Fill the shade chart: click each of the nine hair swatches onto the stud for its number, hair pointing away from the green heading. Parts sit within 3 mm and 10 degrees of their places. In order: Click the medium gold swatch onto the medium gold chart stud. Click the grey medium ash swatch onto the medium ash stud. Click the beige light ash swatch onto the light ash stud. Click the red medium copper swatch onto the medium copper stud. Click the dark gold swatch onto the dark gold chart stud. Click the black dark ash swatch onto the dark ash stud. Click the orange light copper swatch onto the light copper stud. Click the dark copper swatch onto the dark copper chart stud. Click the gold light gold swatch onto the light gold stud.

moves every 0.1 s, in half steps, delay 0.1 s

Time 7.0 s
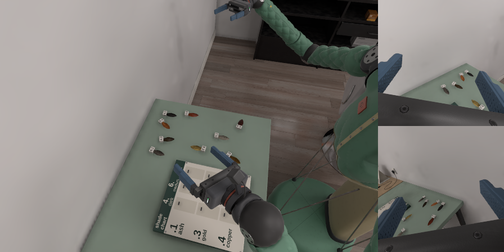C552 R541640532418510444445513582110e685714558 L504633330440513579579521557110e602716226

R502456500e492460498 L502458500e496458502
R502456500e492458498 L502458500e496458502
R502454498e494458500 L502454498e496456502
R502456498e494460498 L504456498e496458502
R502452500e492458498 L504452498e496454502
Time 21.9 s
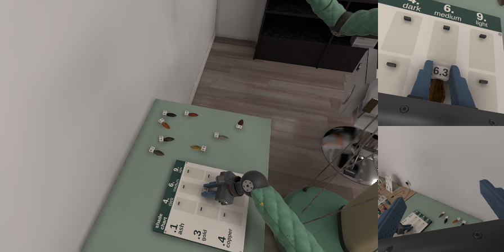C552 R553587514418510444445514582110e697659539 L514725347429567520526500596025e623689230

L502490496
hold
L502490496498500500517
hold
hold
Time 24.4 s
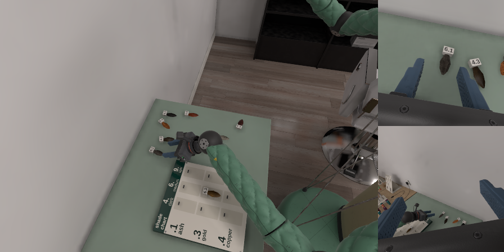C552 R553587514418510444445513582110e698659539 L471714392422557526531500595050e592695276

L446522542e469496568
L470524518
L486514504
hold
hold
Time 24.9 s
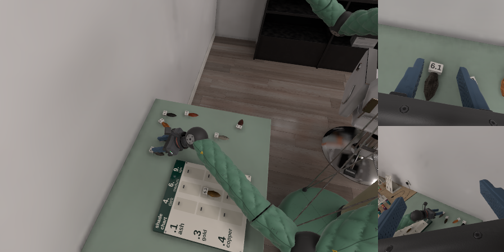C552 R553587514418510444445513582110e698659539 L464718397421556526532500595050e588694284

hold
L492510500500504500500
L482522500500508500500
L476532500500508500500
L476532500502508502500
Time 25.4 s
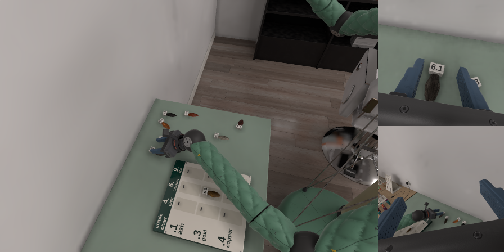C552 R553587514418510444445513582110e698659539 L461723397422556530536500593050e587693285

L480528502
L486524502500502500500
L494512502
hold
hold
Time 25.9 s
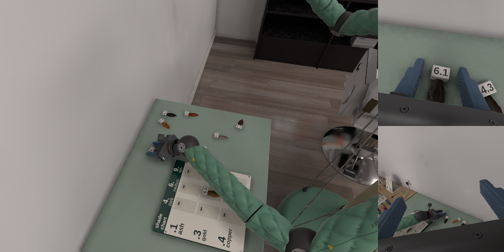C552 R553587514418510444445513582110e698659539 L457728398423555532538500592050e585692287

L502496498500500500460
L502496498500500500460
L502496498500500500460
L502498498500500500460
hold
hold
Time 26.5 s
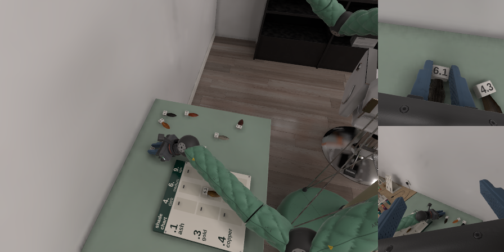C552 R553587514418510444445513582110e698659539 L457728398423555531538500592025e585692287

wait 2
L502480498
L504460494e492494506
L514440480500498500500
L530430460500496500500
L546444438502496500500
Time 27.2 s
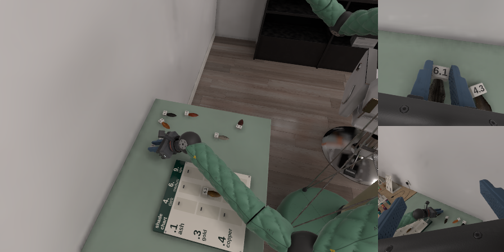C552 R553587514418509444445513582110e698659539 L462715392422555530536500593025e586691280

L559468426502494500500
L563486418500494502500e547514434
L565496416500494502500
L567500414500492500500
L567500414500492500500
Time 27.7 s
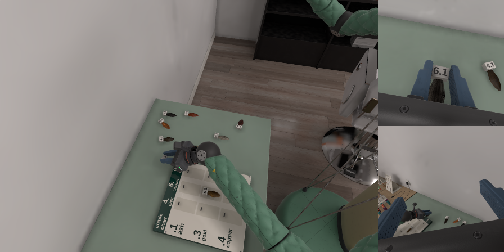C552 R553587514418509444445513582110e698659539 L479713371420555525531500595025e599693259

L563502416502494502500e556502434
L563508418500494502500e558502436
L552516434500494500500e548502452
L540526448500494500500
L522532468
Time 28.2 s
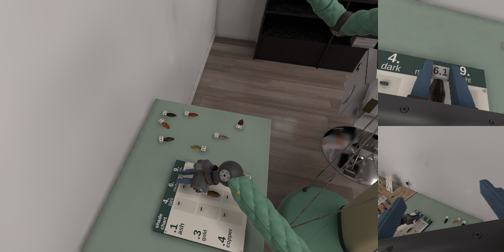C552 R553587514418510444445513582110e698659539 L493718353419554521526500597025e614693241

L510532486
L504518496
L502506498
hold
hold
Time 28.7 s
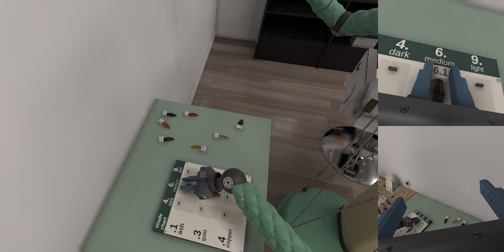C552 R553587514418510444445513582110e698659539 L493721352419554521525500597025e616694241

L502500496
L502504496
L502510498
L502514498
L500520498
L500522498
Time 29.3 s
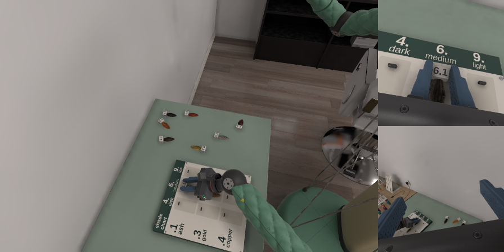C552 R553587514418509444445513582110e698659539 L494723352418554521525500597025e617694241

L500524498
L500520498
L500510498
L500498498
L500494498
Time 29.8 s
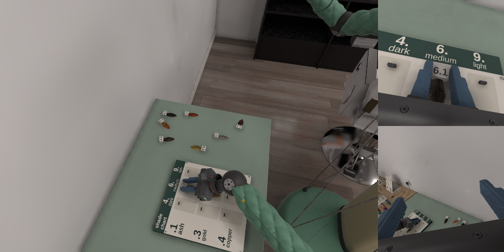C552 R553587514418510444445513582110e697659539 L494724352418553521526500597025e617694241

hold
hold
hold
L500494498500500500517
hold
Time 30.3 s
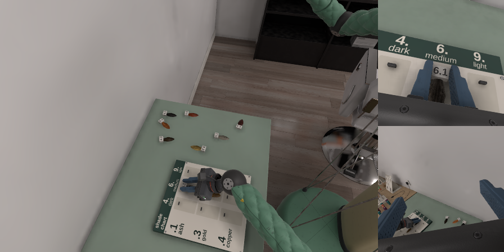C552 R553587514418510444445513582110e698659539 L494724352419554521525500597025e617694241

hold
hold
hold
hold
L502480498500500500508e494502506
L504462502e490498506
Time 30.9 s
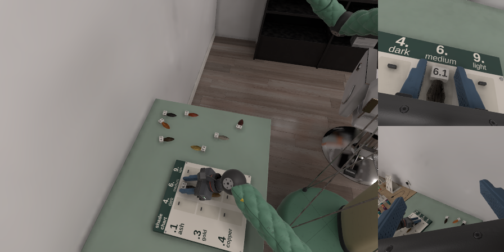C552 R553587514418510444445513582110e698659539 L494722352419554521526500597050e616694241

L522454526e488506518
L542456552500498498500e492518538
L557468572e498530556
L561482578500498498500e502536564
L565494584500498498500e505540572
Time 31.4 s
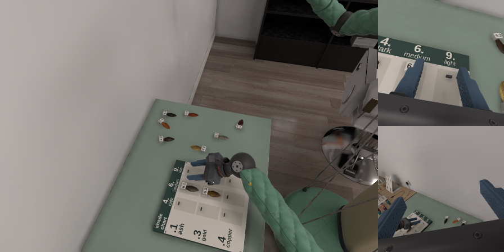C552 R553587514418509444445513582110e698659539 L507713369419556520524500597050e616699250

L561496580500498498500e505538574
L561494580500498498500e507536576
L563496580500498498500e507534580
L565496582500498498500e509532582
L563494580500498498500e509530584
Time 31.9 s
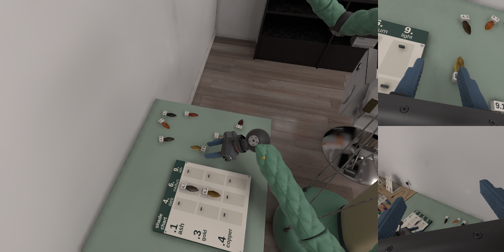C552 R553587514418510444445513582110e697659539 L522712389420557518522500597050e620708269

L565494584500498496500e511528588
L561498584e511526588
L555508584500498498500
L545518578500498498500
L522522552
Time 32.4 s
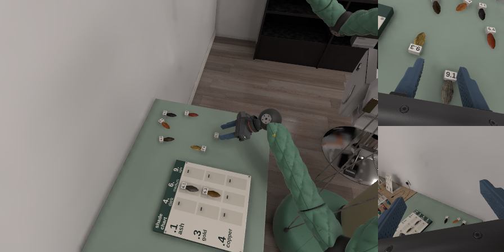C552 R553587514418510444445513582110e697659539 L537714413421559516520500598050e624715290

L502526526
L496518506500500498500
L498504500
L500496498500500500500
hold
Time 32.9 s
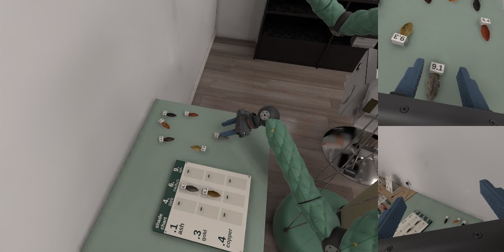C552 R553587514418510444445513582110e697659539 L537718417422560516520500598050e624716293

L502500498
L494510498500502500500
L486522498
L478530498500504500500
L476536500
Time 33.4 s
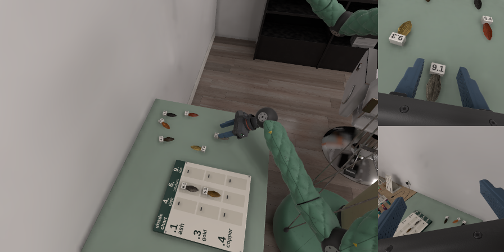C552 R553587514418510444445513582110e697659539 L534723417422560517522501598050e623715292

L482530500
L488522500e500500510
L494510500
hold
hold
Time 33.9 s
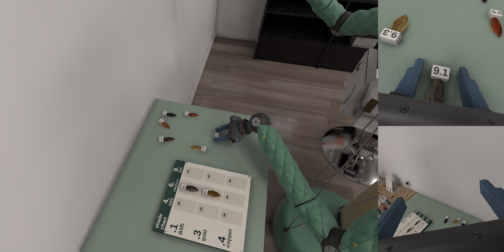C552 R553587514418509444445513582110e697659539 L531729417422560517522501597050e623715293

L500496498502502500460
L500496498502500500460
L500496498500500500460
L502498498500500500465
hold
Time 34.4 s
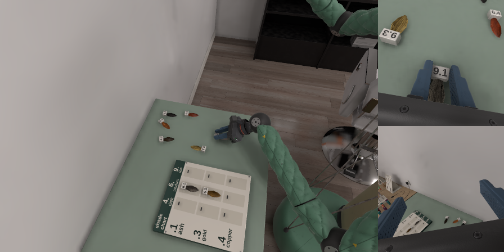C552 R553587514418510444445513582110e697659539 L531728417422560518523500597025e623715292

hold
hold
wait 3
L500480498
L498460496
L488440480
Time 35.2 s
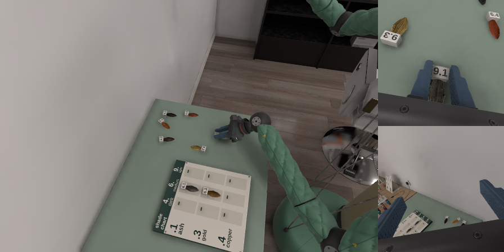C552 R553587514418510444445513582110e697659539 L530723417422560518523500597025e622714293

L476430460
L460442436500502500500e470482462
L449466420e474480446
L443484412e476476438
L441492410e476474434
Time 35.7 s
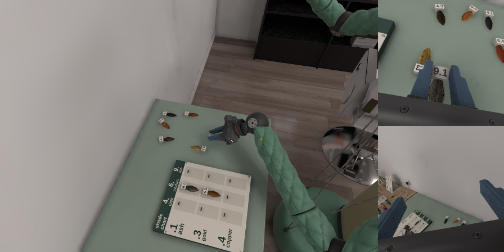C552 R553587514418510444445513582110e697659539 L517713398422560519523500597025e616709279

L443496412500502500500e478472434
L445496412e480472436
L445500414e482470438
L445506414e486470442
L455514428500502500500e492476454
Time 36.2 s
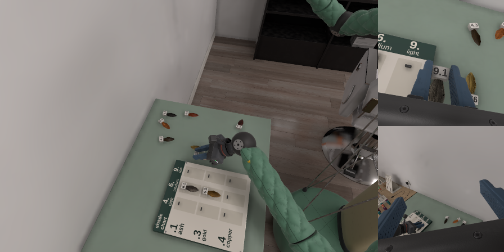C552 R553587514418510444445513582110e698659539 L502714375423560520524500597025e612701260

L466524446
L480530466
L492530482
L500518494
hold
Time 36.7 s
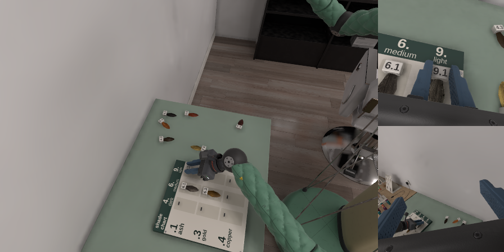C552 R553587514418510444445513582110e698659539 L498721369423560520525500597025e613699254

hold
hold
L502502498
L502506498
L500510498
L500512498
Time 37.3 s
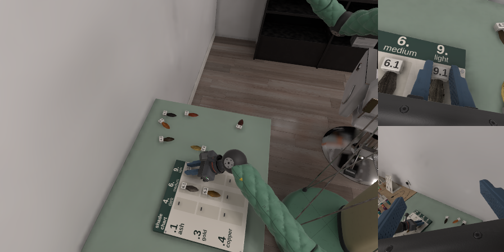C552 R553587514418510444445513582110e698659539 L498723369423560520525500597025e613700255

L502518498
L502520498
L502520498
hold
L502506498
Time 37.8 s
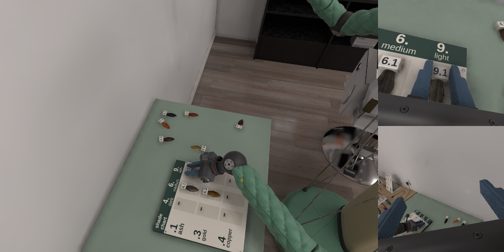C552 R554587514418509444445513582110e697659539 L498724369422559520525500597025e614700255

L502494498
L502490498e494502508
hold
hold
hold
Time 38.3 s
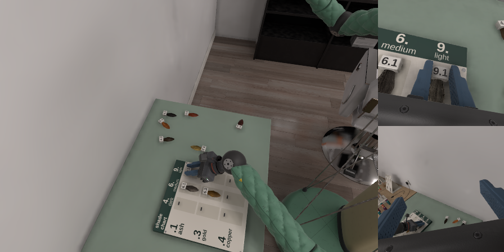C552 R553587514418510444445513582110e698659539 L498724369423560520525500597025e614700255

L502490498500500502517
hold
hold
hold
hold
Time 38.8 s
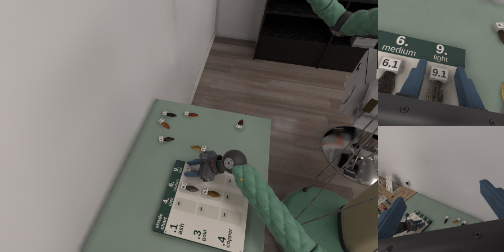C552 R553587514418509444445513582110e698659539 L498723369422560520525500597042e614700255

hold
hold
hold
hold
L502478498500500500508
L502460504
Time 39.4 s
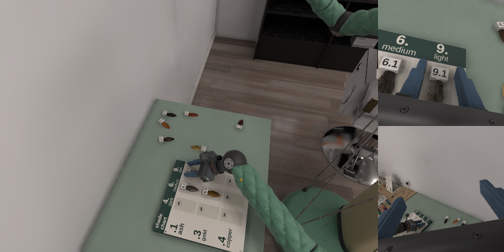C552 R553587514418510444445513582110e698659539 L498723369422560520525500597042e613700255

L506454536500498500500
L511460574500496500500e475520580
L513472598500496502500e479528604
L513486606500494502500
L513492608502494502500
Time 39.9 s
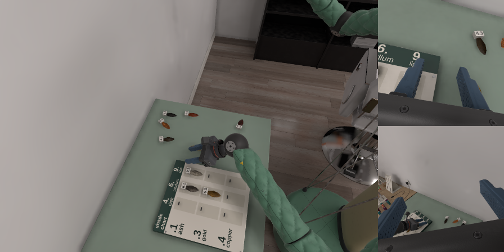C552 R553587514418510444445513582110e698659539 L500713389421559517522500598050e608704274

L513492606502494502500
L515494602500494502500e489516612
L517494606500496502500e493512618
L515494604500494502500
L513492606502494504500
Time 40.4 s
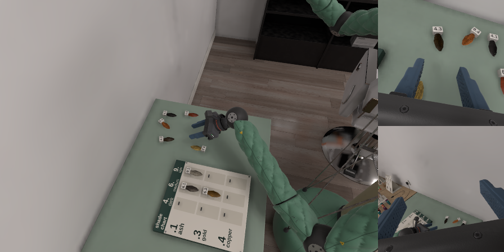C552 R553587514418510444445513582110e698659539 L503713415420558514517500598050e606708302

L515494608502496504500
L513496606500496502500
L505506602500494502500e493486614
L499514596e495482608
L492522562502498500500
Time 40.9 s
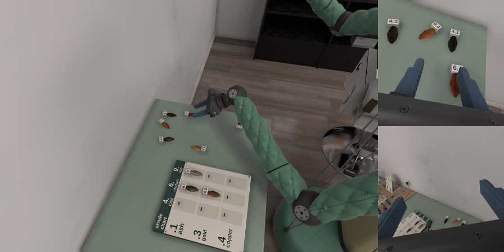C552 R553587514418510444445513582110e697659539 L506714448418556509512501599050e605705330

L486524528502498500500
L490516506
L498504500
hold
hold
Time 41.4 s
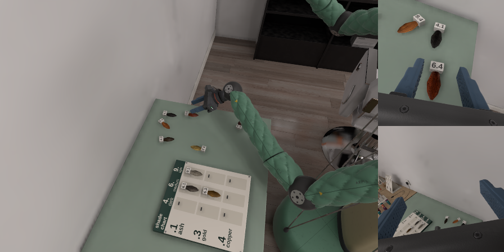C552 R553587514418510444445513582110e698659539 L503718452418556509511500599050e604704334

L492508498
L480522496
L472532496500498500500
L472536498
L478530500
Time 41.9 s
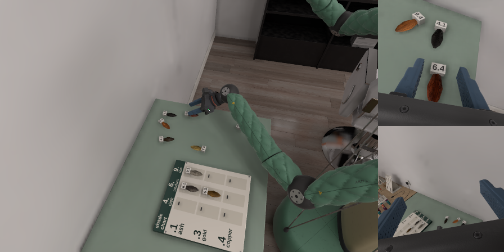C552 R553587514418510444445513582110e697659539 L498725452418556508510500599050e603703336

L484522498
L492510498
hold
hold
L502496496500500500460
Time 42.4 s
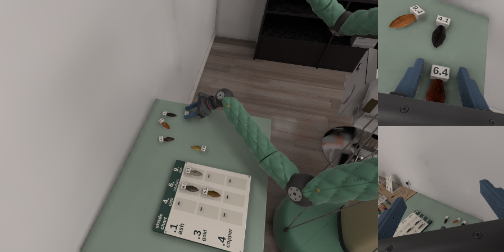C552 R553587514418510444445513582110e698659539 L496729452418556508510500599050e602702336

L502496496500500500460
L500496498500500500460
L500496498500500500475
hold
hold
L502478498
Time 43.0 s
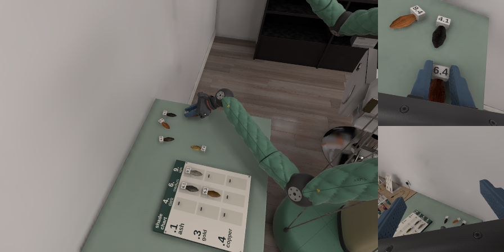C552 R553587514418510444445513582110e698659539 L496729452418556508510500599025e602702336

L504458494
L510438476
L518432452500502500500
L527444426
L533468408500504500500e519522424
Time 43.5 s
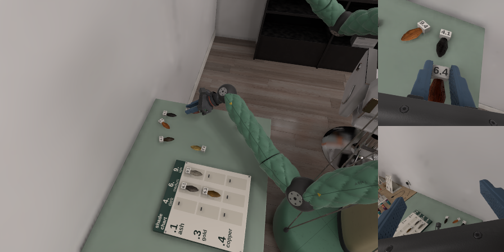C552 R553587514418509444445513582110e697659539 L498716445418556509511500599025e602704326

L535486398
L535494398500504502500
L537498398500504502500
L537500400500504500500
L537500398500504500500
